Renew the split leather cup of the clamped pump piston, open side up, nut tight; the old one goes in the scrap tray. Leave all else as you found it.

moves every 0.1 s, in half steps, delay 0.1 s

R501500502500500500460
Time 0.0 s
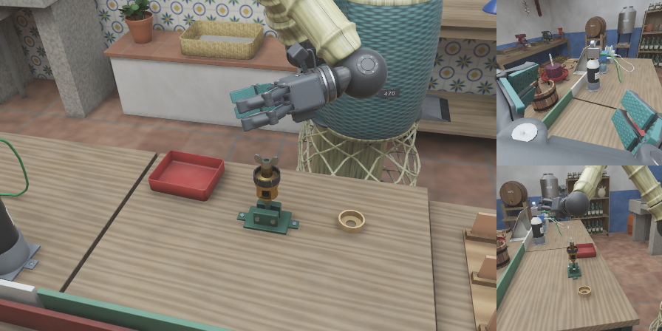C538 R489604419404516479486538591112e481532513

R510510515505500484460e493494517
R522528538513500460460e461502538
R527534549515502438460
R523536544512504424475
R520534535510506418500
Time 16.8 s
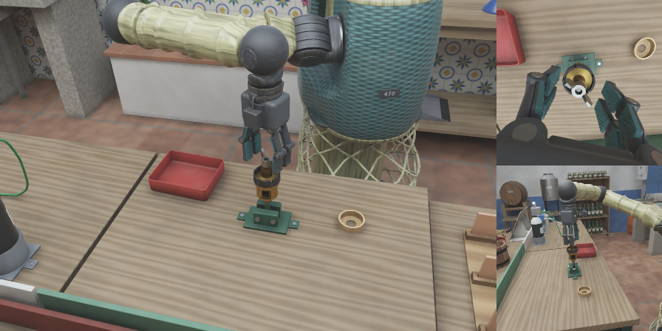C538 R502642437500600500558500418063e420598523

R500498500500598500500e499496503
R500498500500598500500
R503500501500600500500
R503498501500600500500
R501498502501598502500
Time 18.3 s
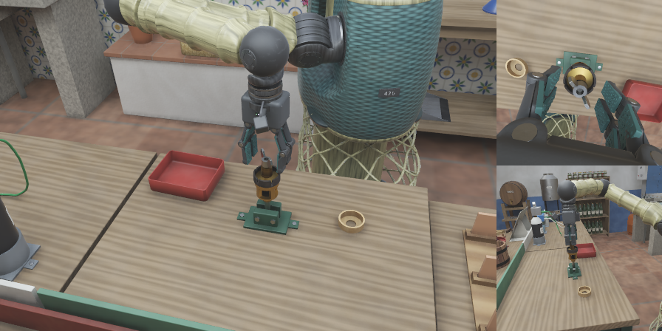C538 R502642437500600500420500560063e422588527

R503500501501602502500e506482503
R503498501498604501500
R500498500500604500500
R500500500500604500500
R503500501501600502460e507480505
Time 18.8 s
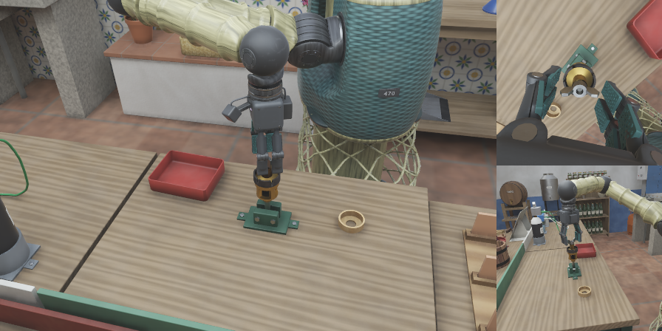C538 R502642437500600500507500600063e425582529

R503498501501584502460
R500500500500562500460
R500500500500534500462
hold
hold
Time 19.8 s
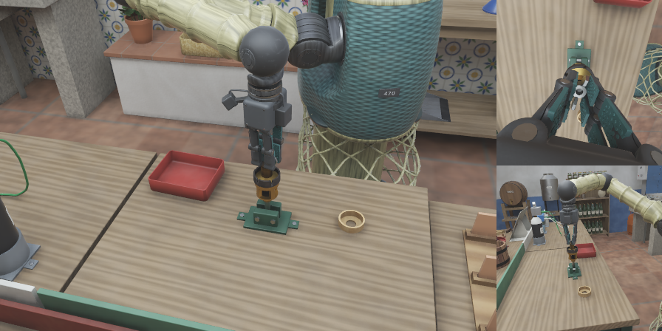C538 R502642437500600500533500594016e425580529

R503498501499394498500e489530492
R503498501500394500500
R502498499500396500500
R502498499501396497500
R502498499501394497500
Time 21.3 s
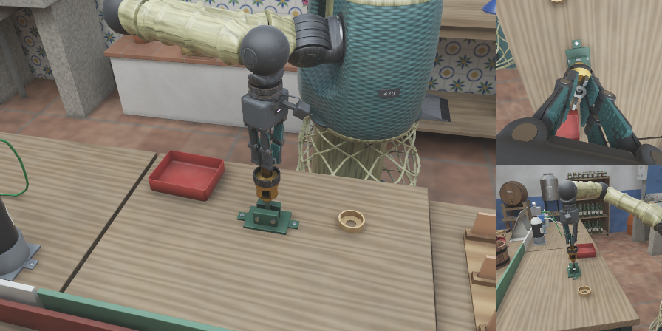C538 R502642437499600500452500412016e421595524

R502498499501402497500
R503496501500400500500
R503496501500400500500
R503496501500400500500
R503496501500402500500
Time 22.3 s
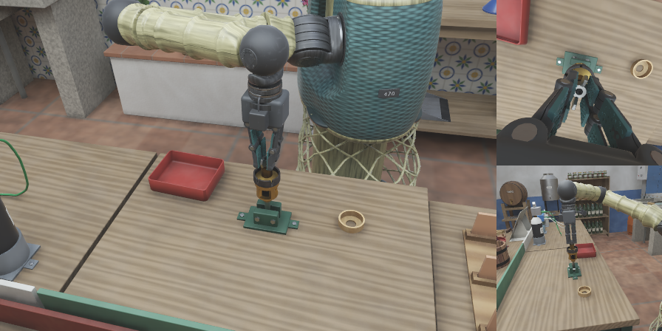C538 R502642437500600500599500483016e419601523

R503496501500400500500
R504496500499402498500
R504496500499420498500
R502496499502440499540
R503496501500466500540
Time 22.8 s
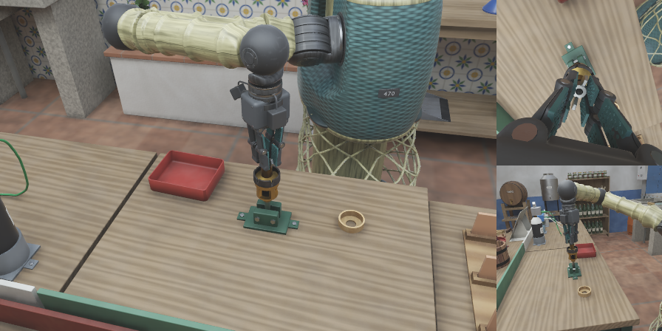C538 R502642437500600500580500560016e419603521

R503496501499488498540
R500500500500498500531
hold
hold
R503498501
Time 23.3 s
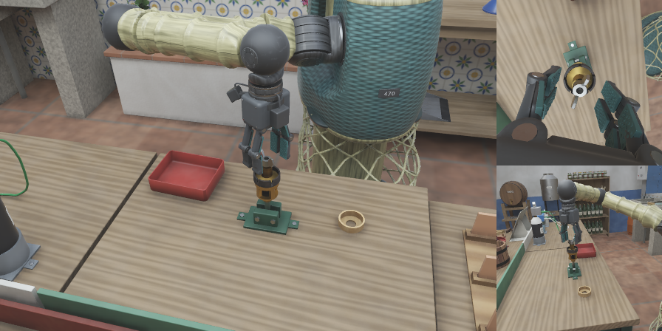C538 R502641437500600500577500564063e419603521

hold
hold
R501500502500542500500
R501500502500584500500
R503498501500598500500
R502498499500600500500
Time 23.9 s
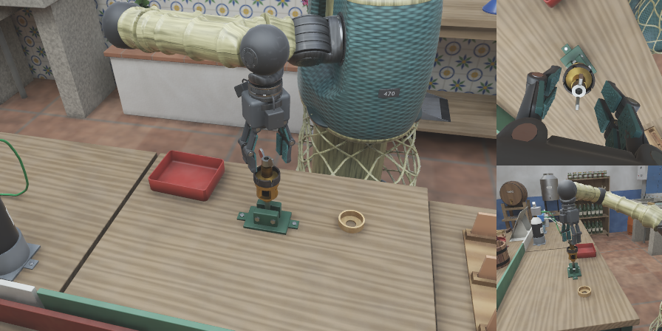C538 R502641437500600500598500518063e419601522

R500500500500598500500
R501498502499598503500e500498500
R501500502499600503500
R502500499500598500500
R502498499500598500500
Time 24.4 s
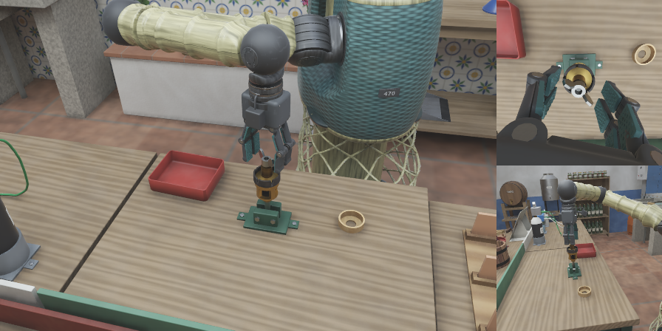C538 R502641437500600500565500424063e420600523

R503498501500598500500
R503500501500598500500
R501500502500598500500
R500498500501598502500
R500498500499598503500
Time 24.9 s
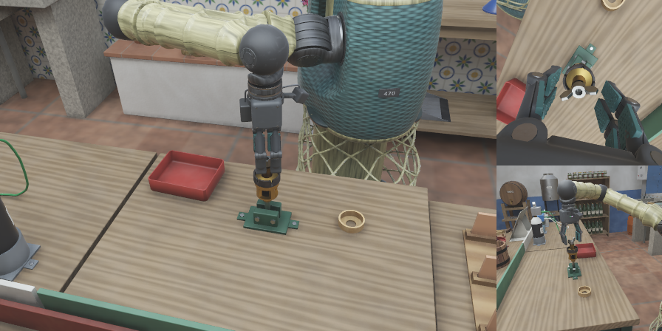C538 R502641437500600500485501401063e420596524

R502500499498600501500
R501500502500600500500e501496502
R501498502500602500500
R502500499500602500500
R503498501499604503500
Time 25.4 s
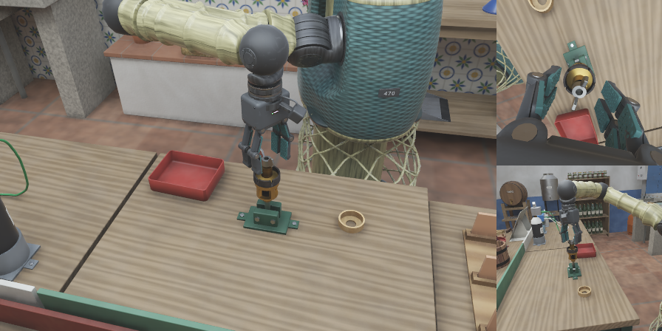C538 R502641437500600500410500456063e421593525

R501498502499604503500
R500500500500602500500
R500500500500602500500e504490503
R503498501500604500500
R503500501500604500500
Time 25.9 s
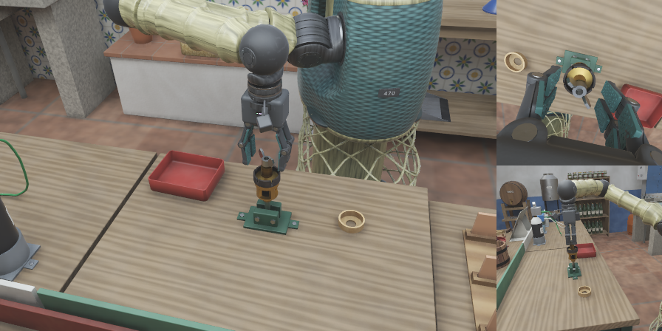C538 R502641437500600500414500552063e422589526

R501498502499604503500
R500498500501604502500
R502498499500602500500e507482505
R502500499500602500500
R501500502499604503500
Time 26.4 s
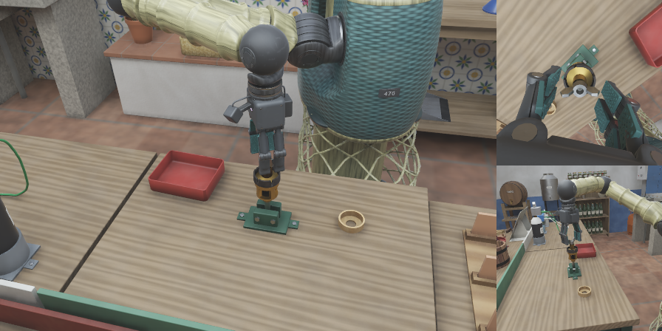C538 R502642437501600500497500600063e424583528

R501498502499600503460e508478507
R503498501500584500460
R500500500500562500460
R500500500500534500460
R503500501500510500475
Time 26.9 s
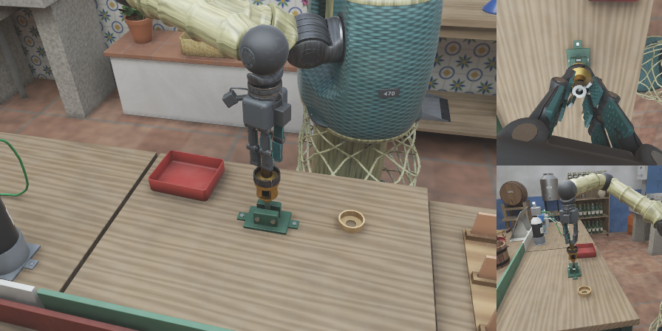C538 R502641437500600500561500580017e426579530

hold
hold
R503500501500500500500
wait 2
R503500501500456500500
R503500501500410500500
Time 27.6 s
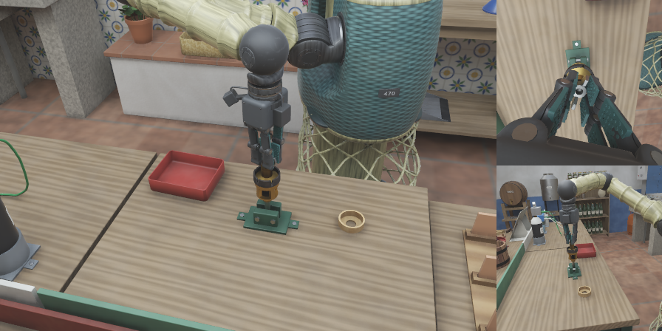C538 R502641437500600500550500586016e426579529

R503498501500396500500e488530490
R503498501501394497500
R502498499501394497500
R503498501500394500500
R503498501500396500500
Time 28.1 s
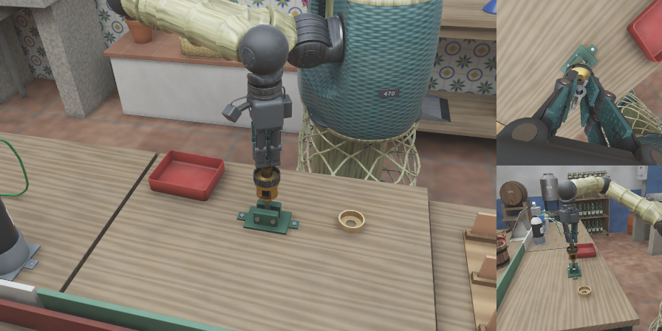C538 R502641437500600500464500593016e423586527

R503498501501396497500
R502498499501396497500
R503498501499398498500e494524492
R503498501499396498500
R503498501499396498500
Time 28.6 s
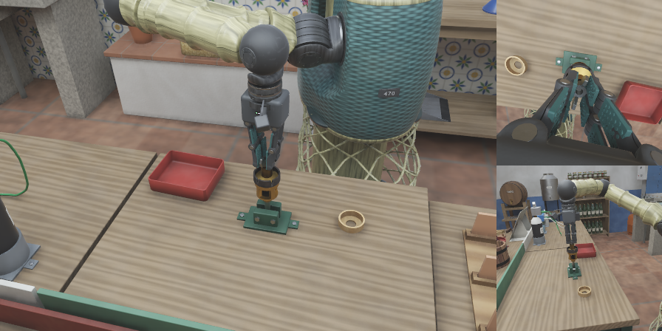C538 R502641437500600500402500521016e422591526

R503498501500396500500
R503498501500396500500
R503498501502398499500
R502498499502398499500
R503498501501400497500
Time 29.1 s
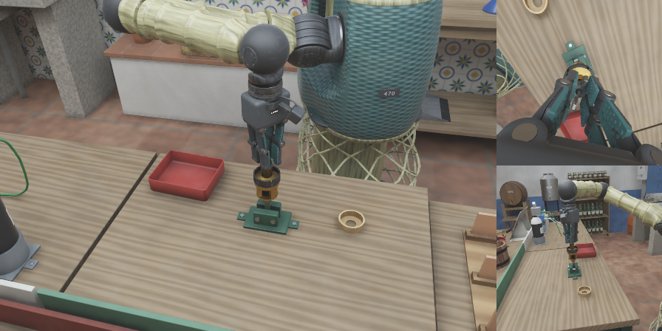C538 R502641437499600500429500429016e421594524

R503498501499402498500e495518496
R503498501500402500500
R502498499502400499500
R502498499501402497500
R503498501499402498500
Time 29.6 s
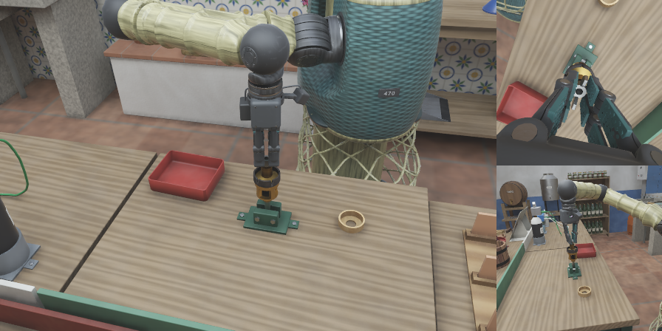C538 R502641437500600500517500401016e420598523

R503498501500402500500
R503498501500400500500
R504498500500400500500e497514495
R504498498500400500500
R502498499501402497500
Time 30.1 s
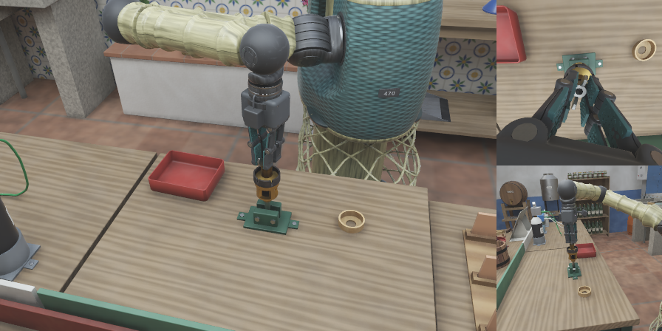C538 R502641437499600500590500456016e420601522

R503498501501402497500
R503498501500400500500
R503498501500402500500
R504498500499420498500
R504496500499438498540
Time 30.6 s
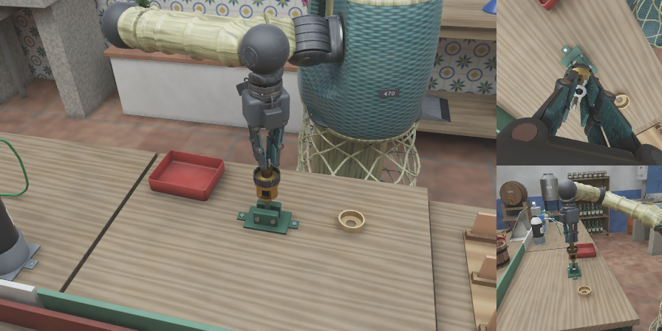C538 R502641437499600500589500545016e419602522

R503496501500464500540
R502498499500488500540
R500500500500500500519
hold
hold
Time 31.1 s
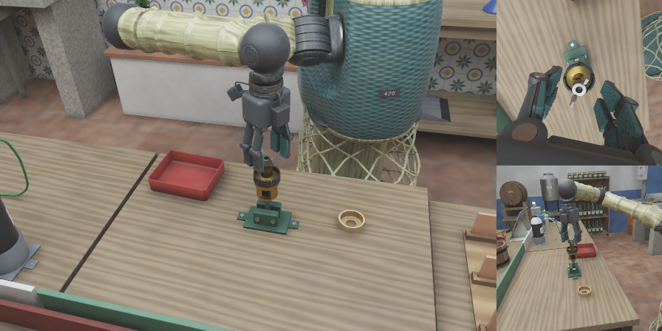C538 R502641437500600500577500564063e419603521

hold
hold
R502500499500542500500
R502500499500586500500
R503498501500602500500e500500500
R501498502500602500500
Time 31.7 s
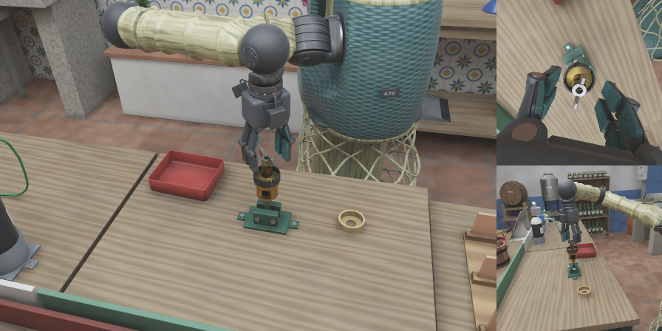C538 R502641437500600500597500526063e419602522

R500502500500600500500
R502500499498602501500
R503498501501602502500
R501498502501600502500
R501500502500602500500
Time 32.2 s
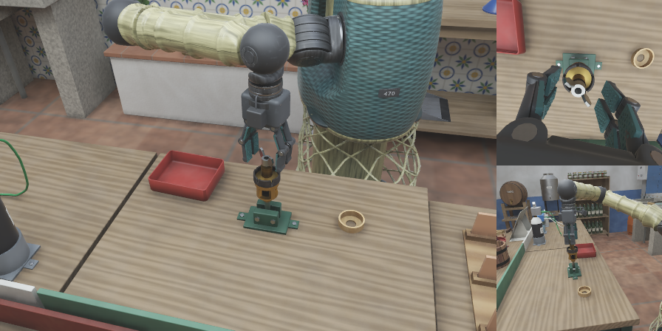C538 R502641437500600500576500435063e420599523

R501500502498602501500
R502500499500602500500
R502498499500600500500
R501498502501600502500e501494502
R501500502501598502460
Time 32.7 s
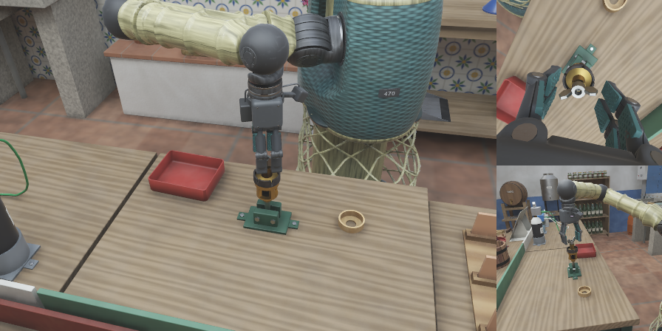C538 R502641437500600500489500401063e420596524

R502500499498574501460
R502500499498546501460
R501500502500522500460
R501500502500506500478
hold
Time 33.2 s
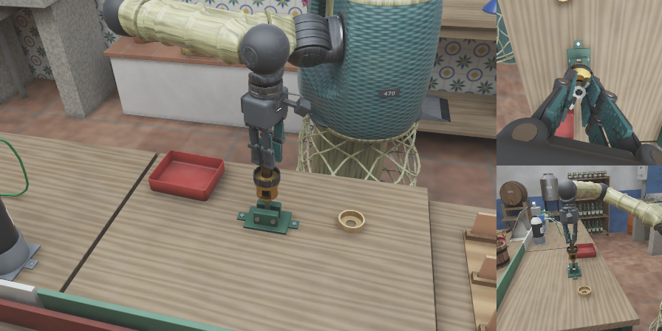C538 R502641437500600500442500418016e421595524

hold
hold
hold
R503498501500464500500
R503498501502430499500
R502496499502418499500
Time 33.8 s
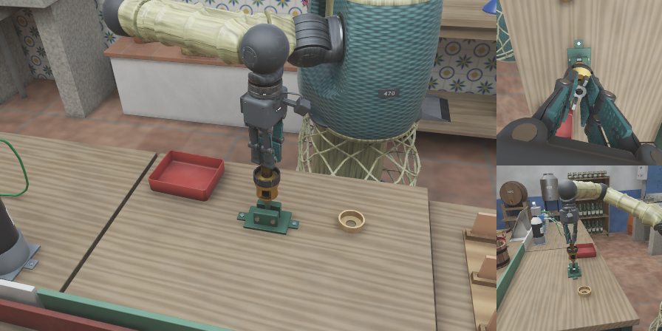C538 R502641437500600500458500409016e420596524

R503496501499416498500
R503496501499416498500
R502496499500420500500
R502496499500438500500
R503496501500458500500
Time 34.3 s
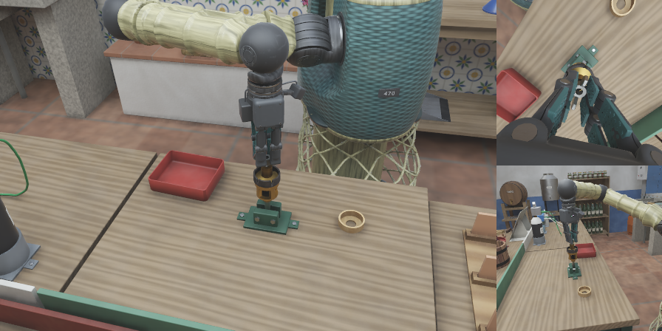C538 R502640437500600500532500405016e420598523

R503498501500478500500
hold
hold
hold
R503482494500502500500
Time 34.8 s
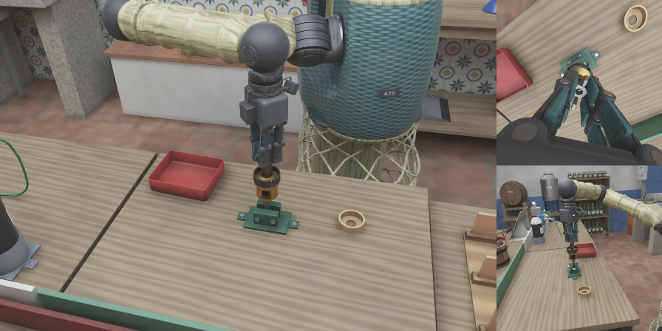C538 R502640437500600500545500411016e420598523

R507470483500506500500
R519488459501512502500e522478464
R530520435501520502500
R532550423500530500500
R533566424497540499500
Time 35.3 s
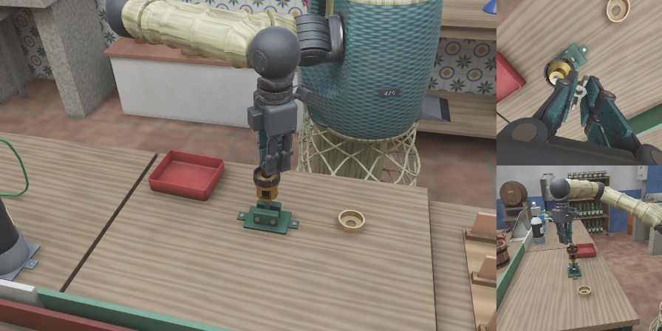C538 R508642423500600501531501405016e427592512

R531574430497548499500
R529582433498552501500
R526588442498550501500
R522592451497546499500
R516594462497536499500
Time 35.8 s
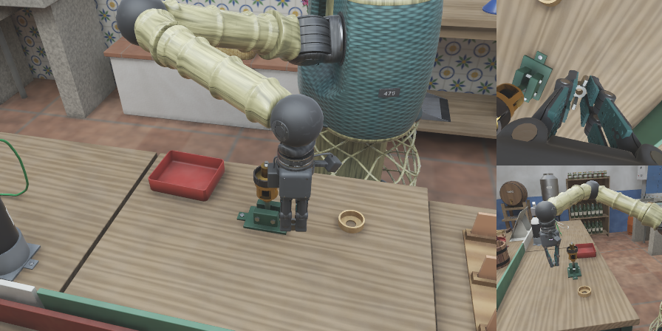C538 R515665406500600501486501401016e438591496

R510592472498528501500
R508574485498516501500
R503554496497508499500
R501532502
R501514502500502500530
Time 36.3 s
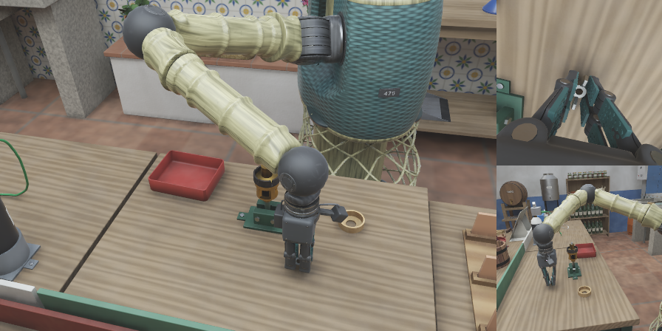C538 R517683402500600500472500404016e440596490

hold
R500500500500500500500
hold
hold
hold
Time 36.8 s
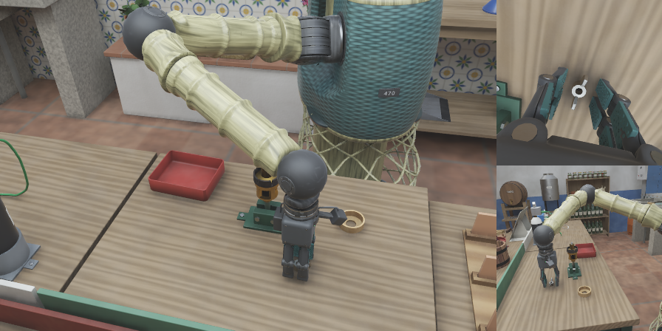C538 R517684402500600500471500404046e440596490

hold
R503470501e497498506
R501440502497504499500
R498416505495520498500
R497406511491536496500
R494406519488550495500
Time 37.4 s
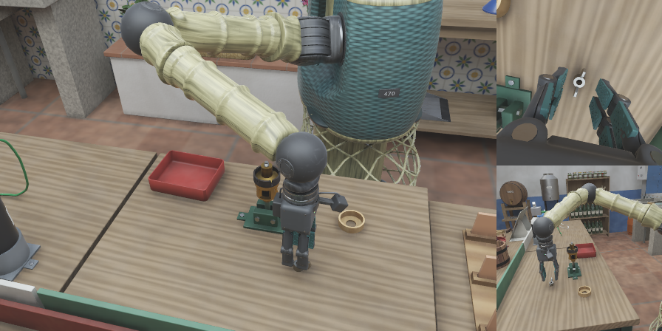C538 R516670403501600497461498408046e438591496

R490416525487558493500
R488426529486562491500
R486438530484564490500
R485446532485564492500
R483448536485564492500
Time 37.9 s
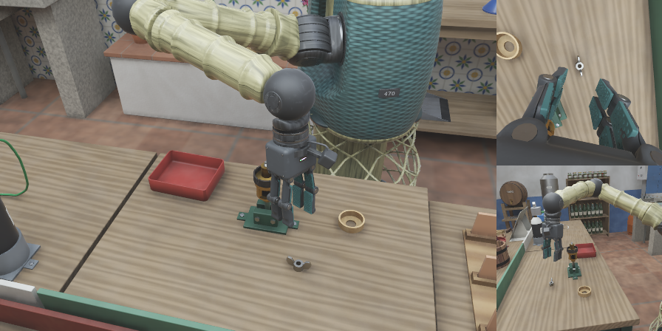C538 R513649410503598481417492444046e430587512

R483452540485564492500e473502552
R480454549486564491500e473508552
R474456558486562491500e469514559
R470460567487558493500
R470478567490546494500
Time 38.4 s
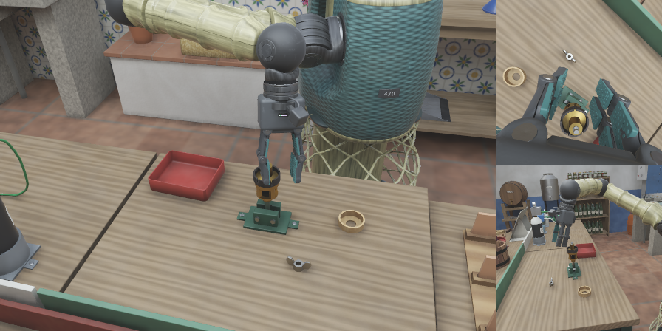C538 R506636424496594467400497502046e421590528

R474502558494532497500
R484534535497520499500
R494554514500510500500
R501550502
R501538502500500500460
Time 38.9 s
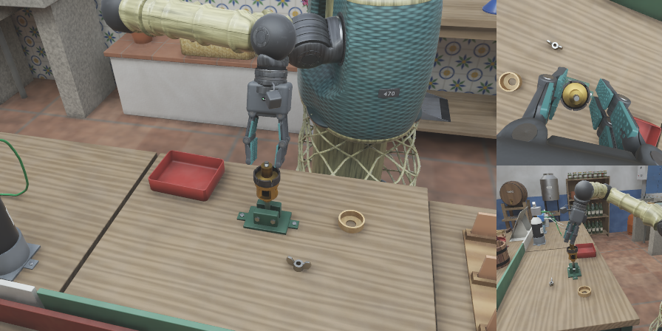C538 R502642434491593464403500525046e416598534

R501520502500500500460
R502504499500500500460
R502498499500500500475
hold
hold
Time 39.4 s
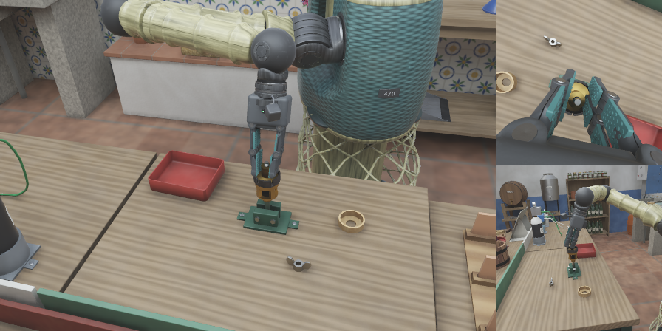C538 R501646434491593464403500525023e416599534

R503472501
R503446501
R502428499
R497426499
R479446495500502500500e498498505
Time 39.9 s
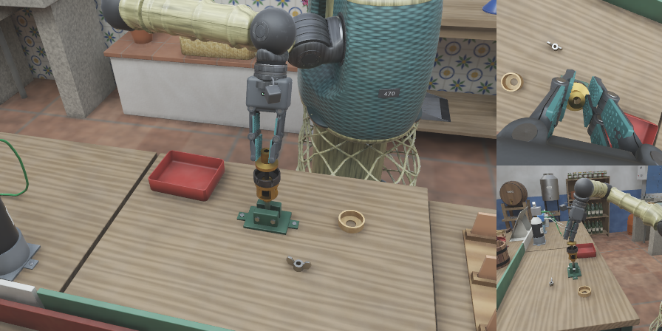C538 R501633434491593464403501525023e417594535

R457474491e488530506
R431510484501506502500e477560512
R418538481501508502500
R419556483500510500500
R427566486498512501500
